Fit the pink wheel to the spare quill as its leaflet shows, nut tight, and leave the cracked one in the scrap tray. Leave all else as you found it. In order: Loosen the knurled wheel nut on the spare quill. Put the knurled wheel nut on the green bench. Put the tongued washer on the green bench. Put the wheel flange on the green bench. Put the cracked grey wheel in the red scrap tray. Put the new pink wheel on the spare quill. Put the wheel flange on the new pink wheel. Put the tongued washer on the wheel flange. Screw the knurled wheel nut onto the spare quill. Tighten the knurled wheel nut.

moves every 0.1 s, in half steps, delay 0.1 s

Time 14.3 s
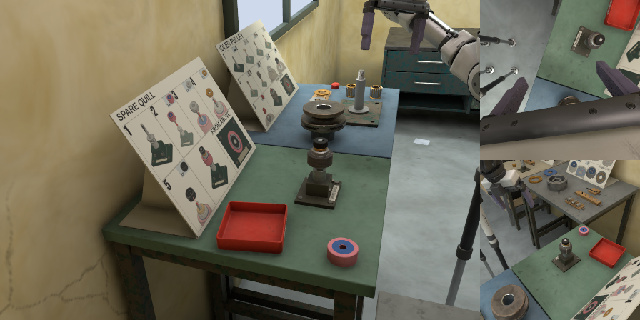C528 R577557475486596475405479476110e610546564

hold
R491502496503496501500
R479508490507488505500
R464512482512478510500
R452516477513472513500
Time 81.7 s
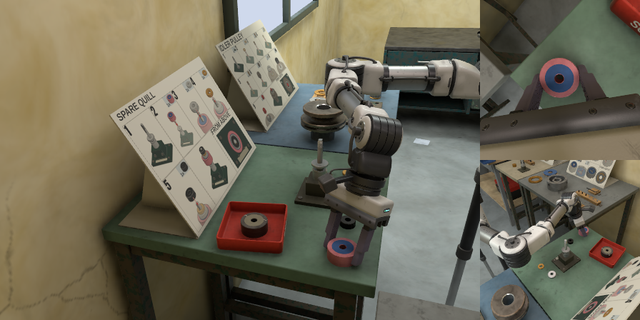C528 R539632402474594479437500578055e560580504

R500444500e502466499
R500412500e503452496
R500394500e504446496
R500388504e506444495
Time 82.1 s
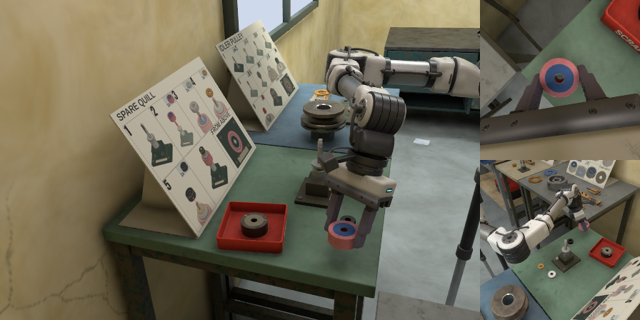C528 R539616402474594479437500578055e561572504

R500390513e509446504
R498398537500504500500e513454525
R498412562500510500500e517458543
R497440587500518500500e521474568
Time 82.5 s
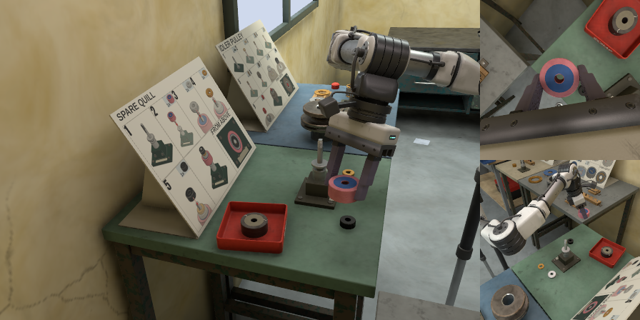C528 R539597407473594479439500579055e563564505

R496466603500524500500e526484581
R496488612500526500500e530496590
R495498615500524500500e535502592
R495502615501524497500e539506590
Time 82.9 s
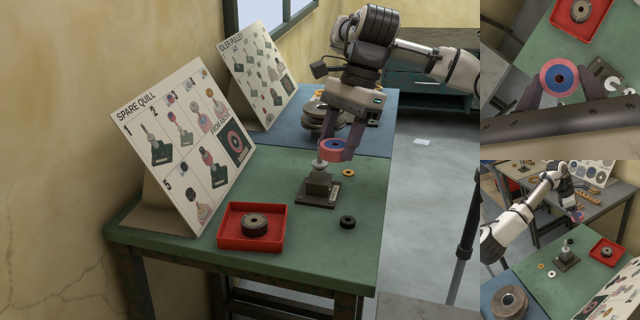C528 R538591432469594484454500589055e570560527

R496502612501524497500e542510587
R498504602500522500500e542510575
R497508587500518500500e540512565
R498516557502510499500
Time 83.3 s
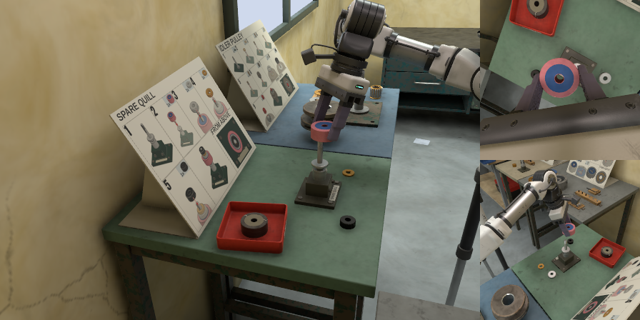C528 R538592453468594489469501595055e578562543

R500522527502504499500
R499524507
R501518502
R500516500
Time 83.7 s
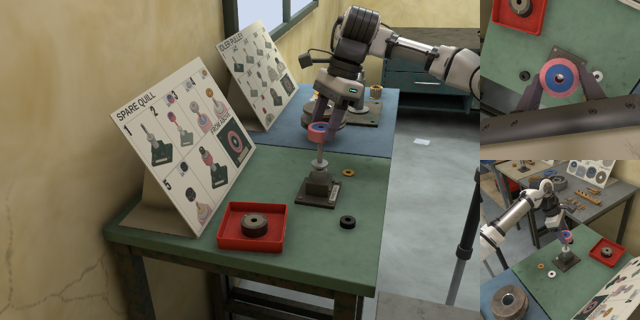C528 R538596457468594490471500596055e580565546

R500516500
hold
hold
hold
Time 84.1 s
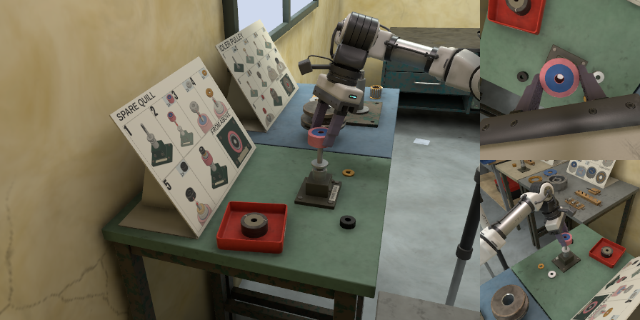C528 R538599457468594490471500596055e580566546

R500514500
R500528500
R500538500
R500540500
